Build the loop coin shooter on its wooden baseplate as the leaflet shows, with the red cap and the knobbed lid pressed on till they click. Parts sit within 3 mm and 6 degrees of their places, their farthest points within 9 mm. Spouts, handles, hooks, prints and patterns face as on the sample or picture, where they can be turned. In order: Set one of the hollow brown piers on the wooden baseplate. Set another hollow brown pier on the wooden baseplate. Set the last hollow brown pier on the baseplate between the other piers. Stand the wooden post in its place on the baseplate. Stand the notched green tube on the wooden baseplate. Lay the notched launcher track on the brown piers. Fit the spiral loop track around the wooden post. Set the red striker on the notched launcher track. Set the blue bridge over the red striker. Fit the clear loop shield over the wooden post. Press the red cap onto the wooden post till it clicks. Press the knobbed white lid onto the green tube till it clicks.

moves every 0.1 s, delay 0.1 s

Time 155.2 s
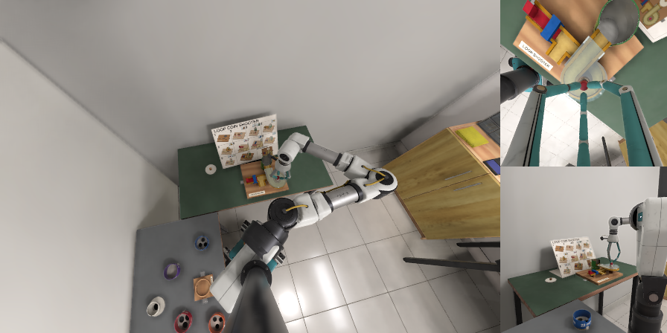C564 R540734344500600500590500543010t500490700i510506700m489506700e617651302 E452564

Rt500506500i495497500m505497500
Rt500506500i495497500m505497500
Ri495497500m505498500
Ri495497500m505497500
Rt500505498i494496498m506497498
R500501499t500507498i493495497m507496497
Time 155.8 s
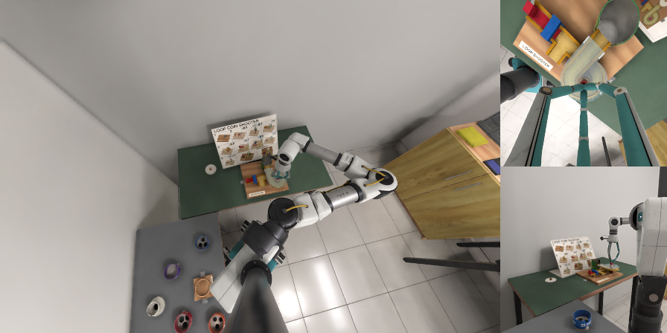C564 R540734344500600500590500543000t500495700i505504701m494504701e617651302 E452564

R500503499t500506498i494496497m506496497
R500505499t500506498i493496497m506496497
R499506499
R499509499t500512495i486491494m514492494
R499512499t500517493i479487490m521487490
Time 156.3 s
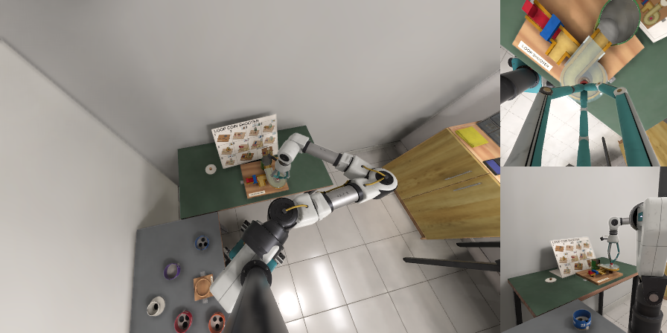C564 R540735345500600500590500543000t500497700i505504700m495504699e617651302 E452564

R500512499t500518492i478486489m522486489
hold
R501505500e500505499
R501501500
R500501500
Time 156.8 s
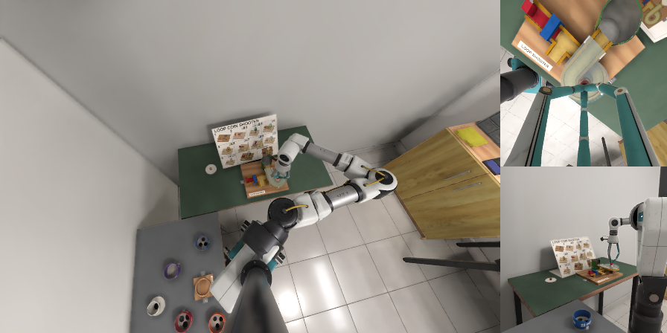C564 R540735345500600500590500543000t500497699i504504699m496504699e618652302 E452564

hold
hold
R497493499t500516493m521487490
R493486500t500509496i487491494m513491494
R478483504t500493499i502500498m498500498
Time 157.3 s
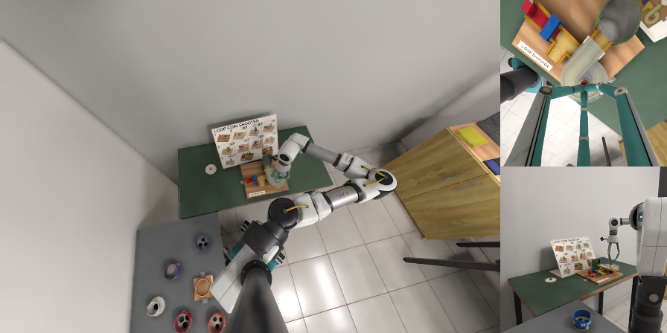C564 R539733344500600500590500543000t500497699i504504699m495504699e617652302 E452564

R463485507t500484500i513506500m488506500
R448493510t500484501i513507501m487507501
R441500512
R436505513
R434508514m499501500
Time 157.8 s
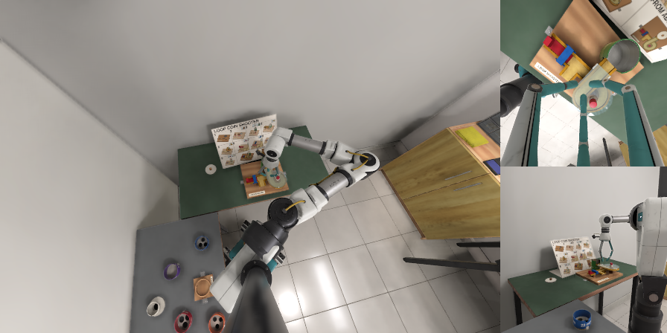C564 R516731349500600500590500543028t500479700i517510700m482510700e604652328 E452564

R433509513
R433509513
R434509512
R434509513e441507543
R435509513e441503537
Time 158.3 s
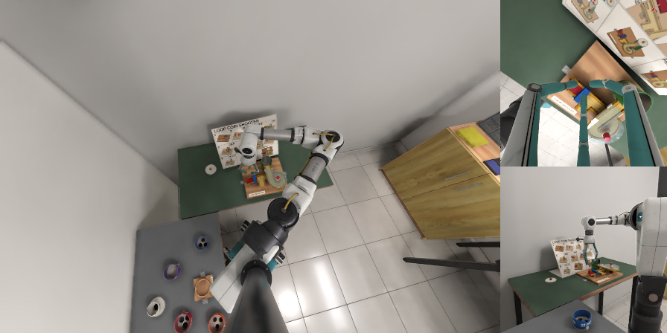C564 R490735355501600499590500543028t500479700i517510700m482510699e578656353 E452564

R435508513e439503532
R435508513
R435509513
R435509513
R435509512
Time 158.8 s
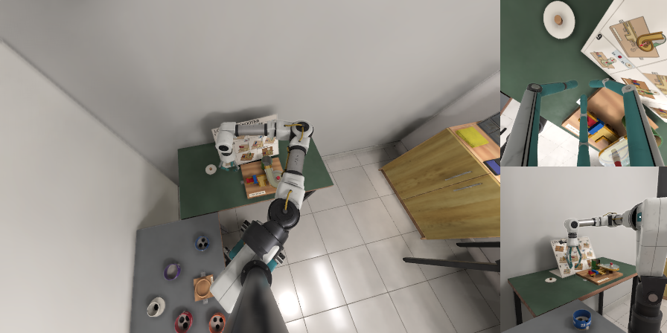C564 R462740361501600499591500543028t500479700i517510700m482510699e550658365 E452564

R436510512
R439511512
R444514511
R451516509501500502500e455506500
R465518506e468509498
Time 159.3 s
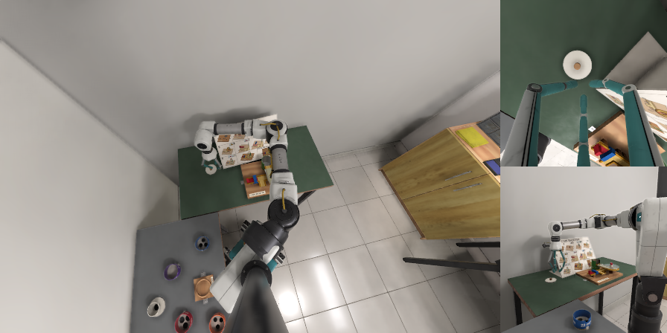C564 R435747367500600499590500543028t500479700i517510700m482510699e525662368 E452564

R478518504e480508498
R490513501
hold
hold
hold
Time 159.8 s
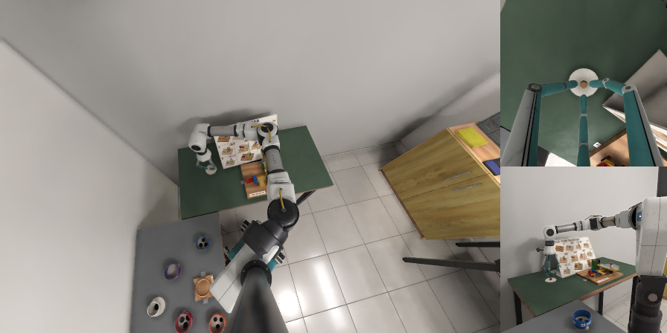C564 R431751368499600500590501543028t500479700i517510700m482510699e519664368 E452564

hold
hold
hold
R501498498
hold
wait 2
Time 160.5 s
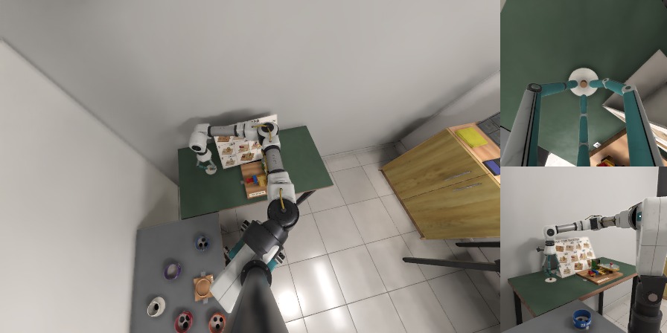C564 R431751368499600500590501543028t500479700i517510700m482510699e519664368 E452564

R500503499500500499500
R500508499
R500513498
R500514498
R500513499
R500510499
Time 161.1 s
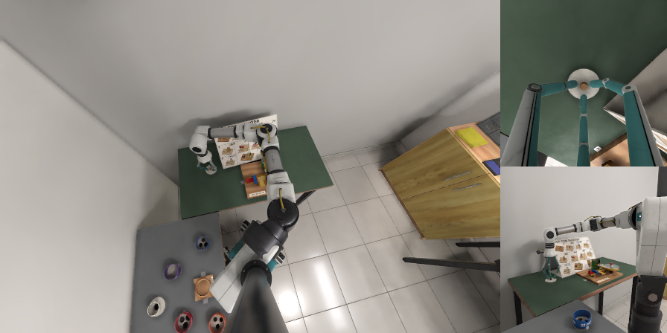C564 R431756368500600500590500543028t500479700i517510700m482510699e518666368 E452564

hold
hold
hold
Rt500503500i498498500m502499500
Rt500505500i496497500m504497500
Rt500505500
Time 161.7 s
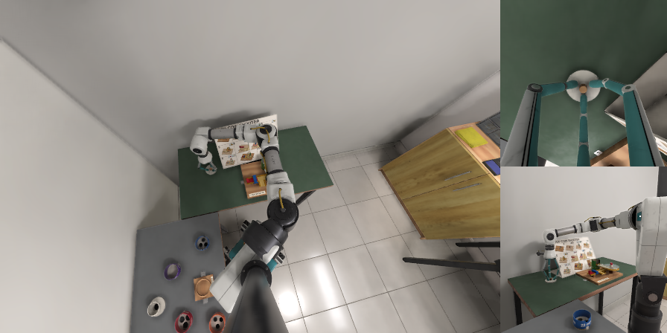C564 R431758368500600500590500543024t500482700i516509699m484509699e518667368 E452564

Rt500505500i495498500m504498500
Rt500501500i499500500m501500500
Rt500504498i495497498m506497498
Rt500508497i490494496m510494496
Rt500510496i488493495m513492495
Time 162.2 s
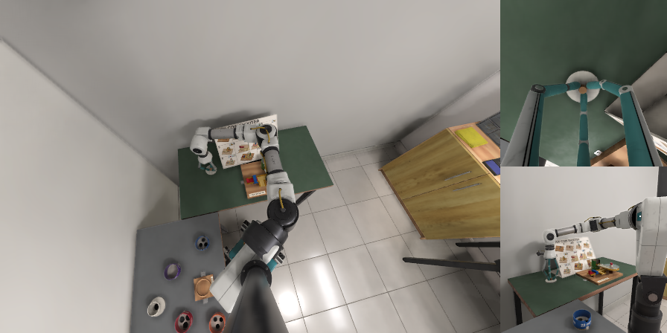C564 R431758368500600500590500543013t500487699i510506698m488508699e518667367 E452564

Rt500505498i495497498m507495497
hold
R500498499m507494497
R500493499i495497498
R501486498
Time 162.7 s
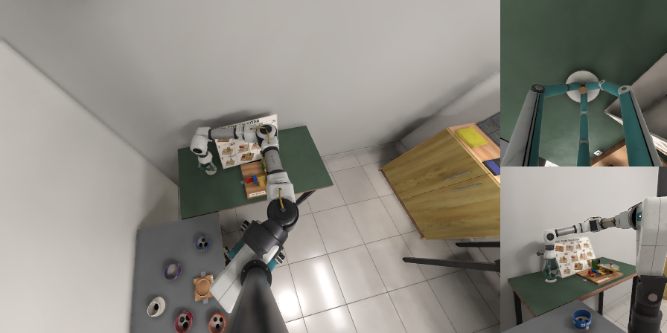C564 R431758368500600500590500543012t500487698i510505698m489507699e518667367 E452564

R504474497t500506498i494497498
R510466496m507494497
R520460494
R530461491t500507498i493497497
R542465489m508493496
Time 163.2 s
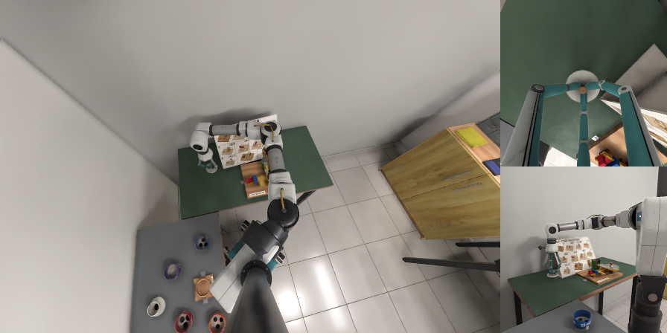C564 R437744367500600500590500543012t500487698i509505698m489507699e526661368 E452564

R550471488i493496497
R557476489m509493496
R560480492t500508498i492495497m511492496
R563483496
R563484500
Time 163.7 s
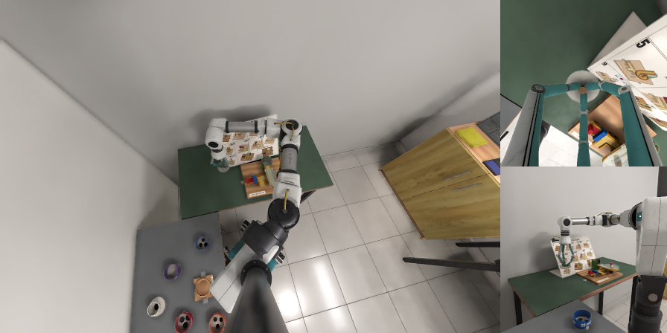C564 R461734363499600500590500543012t500487698i509505698m489507698e550657366 E452564

R563486504m510492496
R563487506
R563488508
R563488509
R563489510
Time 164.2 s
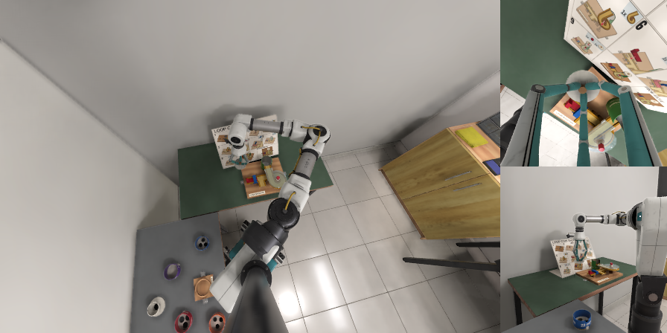C564 R488729367499600500590501543012t500487698i509505698m489507698e576655354 E452564

R563489510
R562490510
R559492510
R555497509500500500500e539502461
R549503508e531503465
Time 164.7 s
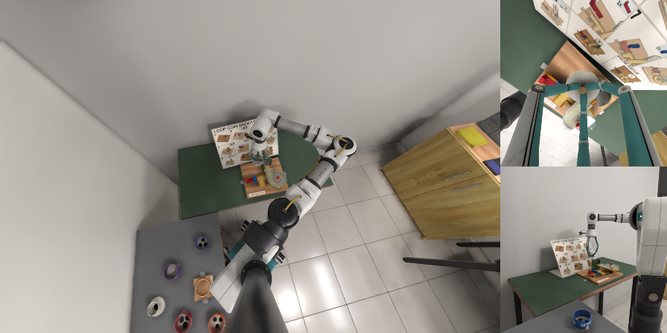C564 R514726372499600500590501543012t500487698i509505698m489507698e597653338 E452564

R536509505e523504473
R522513503e513502484
R510510500
hold
Rm510491496
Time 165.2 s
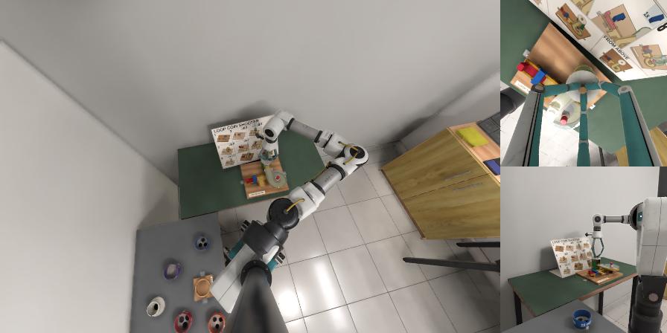C564 R524730373499600500590501543012t500487698i509505698m489507698e602654330 E452564

hold
R499499499
hold
R499502501499500499500
R499504502498500499500
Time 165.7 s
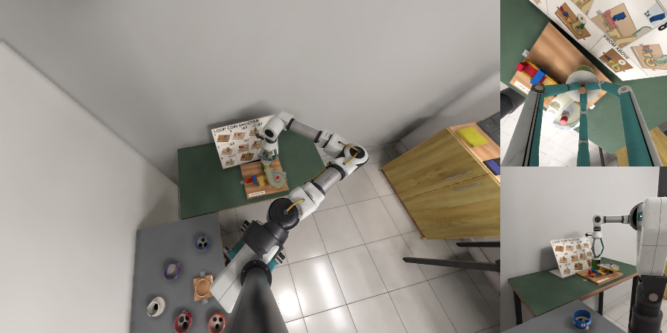C564 R524730374500600500590501543012t500487699i509505698m488506699e602654331 E452564

R499507501
R499508500499500500500
R499508499
R500507498
hold
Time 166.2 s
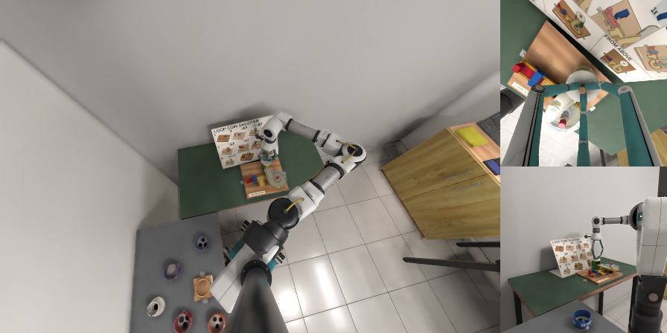C564 R523734374500600498590501543012t500487699i509505698m488506699e601654332 E452564

hold
R500500499t500509497i493495497
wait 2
R500502499
R500505499
R500507499
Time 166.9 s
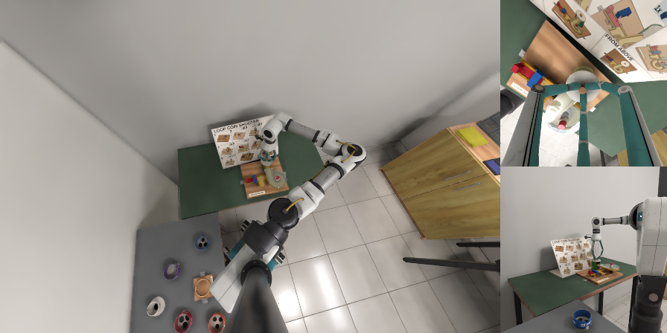C564 R524735374500600498590501543012t500487698i509505698m488507698e601654333 E452564

R500510499
R500512499
R500513500i491495497m512493496
R500511500
R500508500
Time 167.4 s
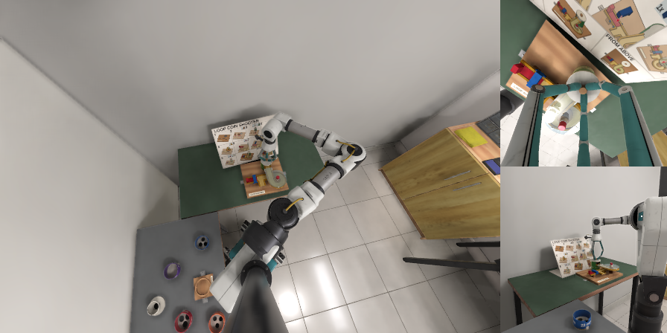C564 R524735376500600498591501542012t500488697i509506697m488508697e601654334 E452564

R500504500
R501500500
hold
R500500499
R500500499
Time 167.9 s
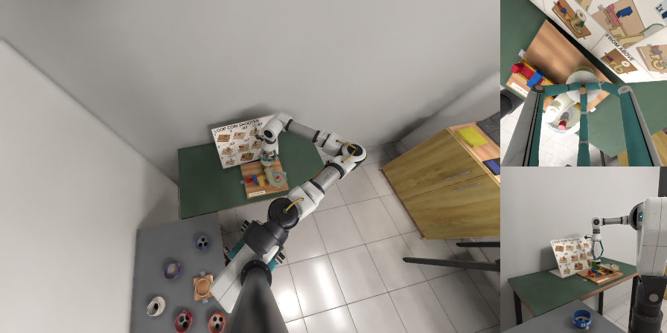C564 R524735375500600498590501543012t500487698i508505698m488507698e601654333 E452564

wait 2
Rt500504499i496497499m506497499
Rt500501500i500500501m501500500
Rt500499500i501500500m499500500
Rt500498500i502501500m498501500
Rt500498500m498501500
Rt500498500i502502500
Rt500498500i502502500m498501500
Rt500498500i503502500
R500496499t500498500m498502500
R500490499
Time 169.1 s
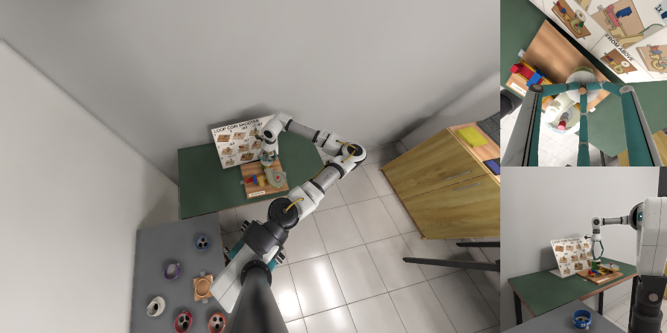C564 R524735374500600498590501543017t500485698i511507697m486508698e601654333 E452564

R499479497i503501501m499501501
R499469495t500499501i503501501
R497461488t500498501i503501501m499500501
R496457479501500500500t500498501i503501501e504504495
R495457471i502501501
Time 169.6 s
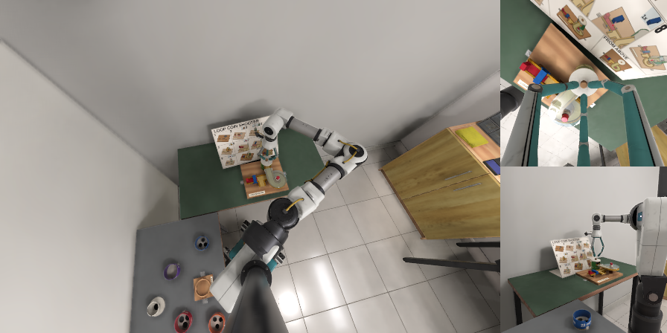C564 R523724372500600498590501543024t500482699i515509698m484510699e602654331 E452564

R495460469501500500500
R496469472501500500500
R496479478
R497488486
R498494492500500500500
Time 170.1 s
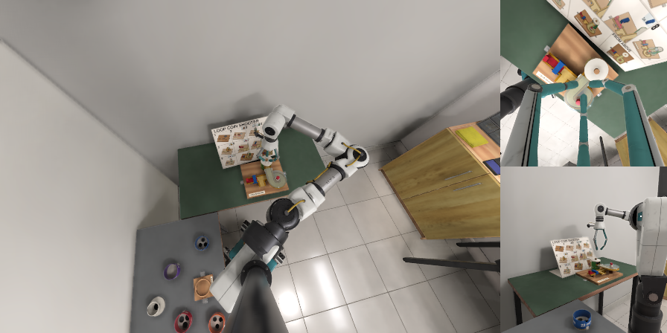C564 R521710362500600500590500543026t500481699i517510699m484510699e603654330 E452564

hold
hold
hold
hold
hold
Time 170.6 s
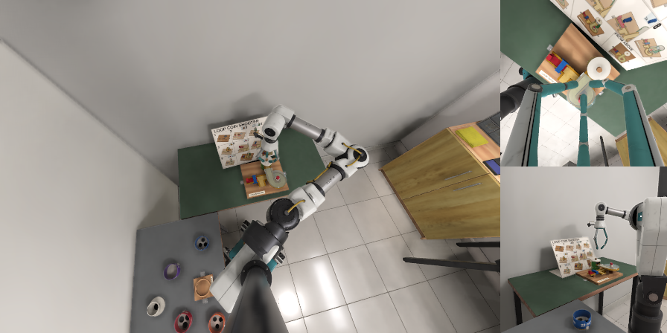C564 R521710360500600500590500543026t500481699i517510699m484510699e603654330 E452564

hold
hold
hold
hold
hold
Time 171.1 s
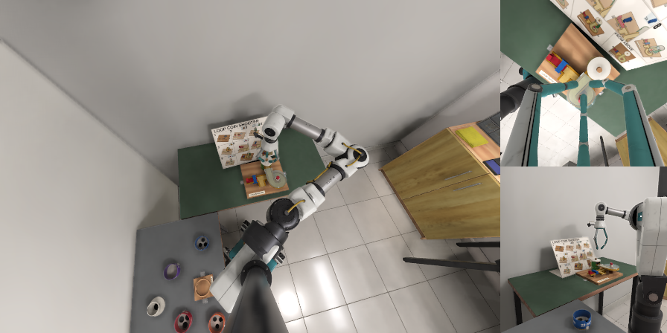C564 R521710360500600500590500543026t500481699i517510699m484510699e603654330 E452564

done
